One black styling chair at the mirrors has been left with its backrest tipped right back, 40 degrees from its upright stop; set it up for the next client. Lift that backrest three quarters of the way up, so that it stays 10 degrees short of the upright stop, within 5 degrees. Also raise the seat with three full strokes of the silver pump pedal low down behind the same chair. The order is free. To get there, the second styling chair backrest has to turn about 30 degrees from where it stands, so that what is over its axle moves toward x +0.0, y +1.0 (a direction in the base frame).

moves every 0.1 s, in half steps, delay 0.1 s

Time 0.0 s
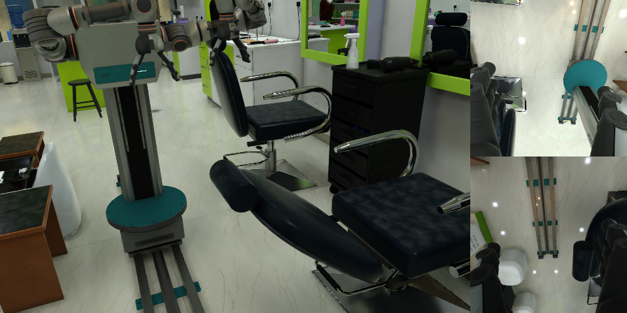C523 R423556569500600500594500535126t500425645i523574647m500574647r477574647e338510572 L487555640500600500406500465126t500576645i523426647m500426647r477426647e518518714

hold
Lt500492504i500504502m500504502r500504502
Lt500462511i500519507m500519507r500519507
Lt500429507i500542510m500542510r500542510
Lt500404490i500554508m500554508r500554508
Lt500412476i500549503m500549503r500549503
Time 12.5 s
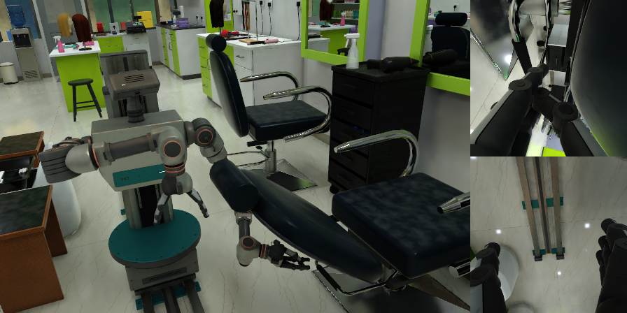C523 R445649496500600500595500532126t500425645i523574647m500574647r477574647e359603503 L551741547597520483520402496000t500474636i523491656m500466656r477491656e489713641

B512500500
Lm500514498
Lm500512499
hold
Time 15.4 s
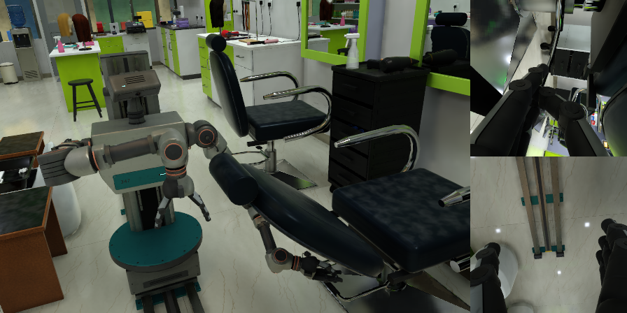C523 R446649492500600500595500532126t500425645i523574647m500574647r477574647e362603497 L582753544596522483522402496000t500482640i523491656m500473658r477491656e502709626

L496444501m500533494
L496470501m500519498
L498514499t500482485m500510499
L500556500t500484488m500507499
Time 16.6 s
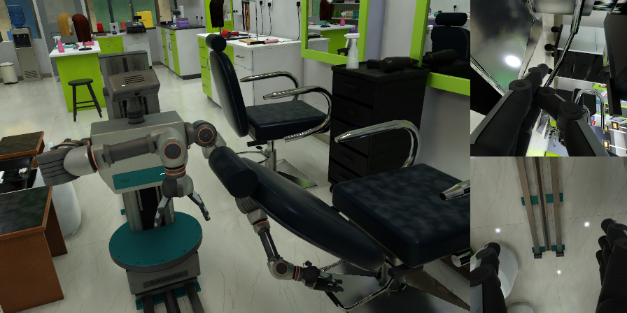C523 R446648492501600500595500532126t500425645i523574647m500574647r477574647e362602497 L584768545596521483521402497000t500481640i523491656m500474657r477491656e500709617

L485442501t500488489m500518497
L483420501t500487488m500520497
L489416501t500489490m500522496
L494422500t500488489m500523496
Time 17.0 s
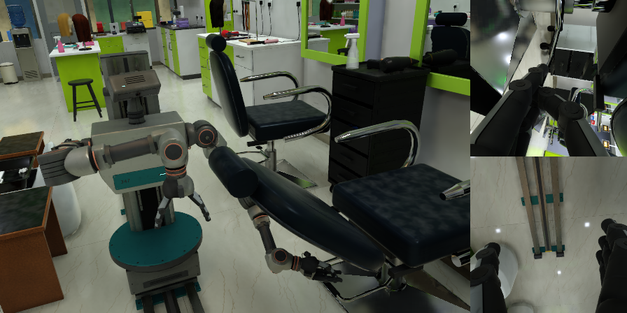C523 R446649492500600500595500532126t500425645i523574647m500574647r477574647e362603497 L582753544596522483521402496000t500481639i523491656m500474657r477491656e501709626

L496444501m500525496
L497472501t500486488m500517499
L500514500m500507500
L500554500m500505500
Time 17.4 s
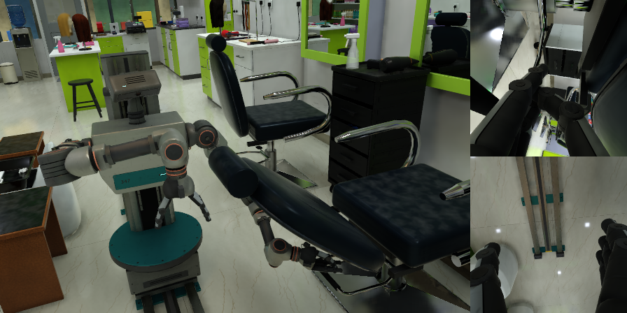C523 R446649492500600500595500532126t500425645i523574647m500574647r477574647e362603497 L582743545596520483520402496000t500481639i523491656m500470658r477491656e503707632

L502586501m500512499
L504600501t500488490
L507604504t500487490m500513499
L509594505t500483487m500511498
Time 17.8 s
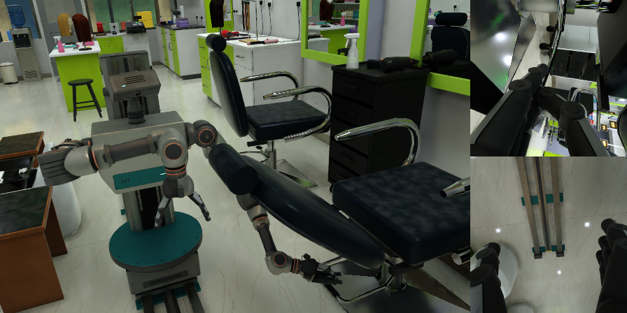C523 R446648492500600500595500532126t500425645i523574647m500574647r477574647e362602497 L582760545597520483519402497000t500484640i523491656m500470658r477491656e501709624

L504570506t500487491m500514497
L499548504t500486490m500514497
L495534503t500487490m500513497
Lt500487489m500515496
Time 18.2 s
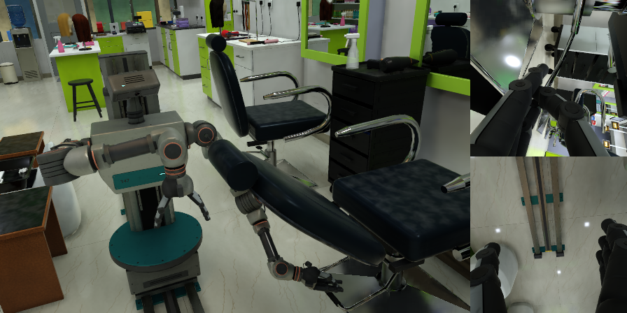C523 R446648492501600500595500532126t500425645i523574647m500574647r477574647e362602497 L584768545596520483520402496000t500483641i523491656m500476657r477491656e499710617

Lt500486488m500517496
Lm500518496
L492528504t500484487m500519496
L490504503m500521495
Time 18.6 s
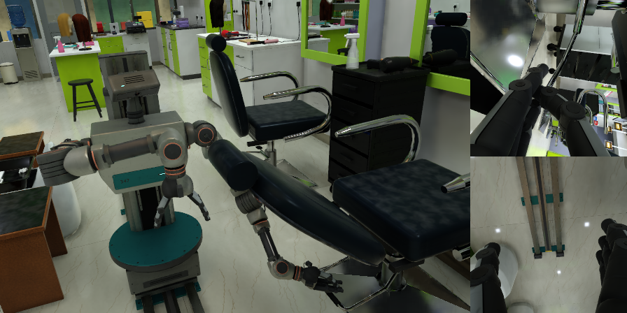C523 R446648492501600500595500532126t500425645i523574647m500574647r477574647e362603497 L584769545596522482522403496000t500484641i523491656m500477657r477491656e500710617

L487474500t500482484m500522495
L485438499t500485487m500525494
L485416499m500527494
L485408499t500484486m500529493
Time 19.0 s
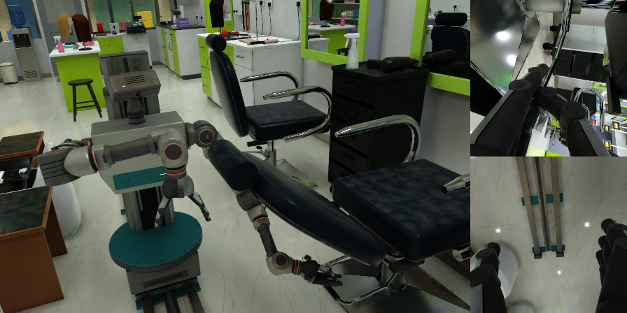C523 R446648492500600500595500532126t500425645i523574647m500574647r477574647e362603497 L583758544596522482522402496000t500483640i523491656m500476657r477491656e501709624

L478406497499498491500m500531492
L456416487501498485500t500486488m500533492
L435424480501498479500t500485487m500516498
L424428476501498477500t500486488m500506500
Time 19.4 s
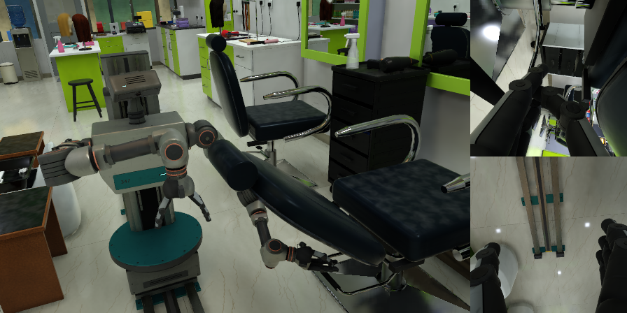C523 R446649491500600500595500532126t500425645i523574647m500574647r477574647e362603497 L575739543597516483516401495000t500484640i523491656m500476657r477491656e501709631

L422428476501498477500m500504500
L424428476503498478500m500505500
L424428476503500478500m500506500e489506484
L424426476501500477500t500488490m500506500
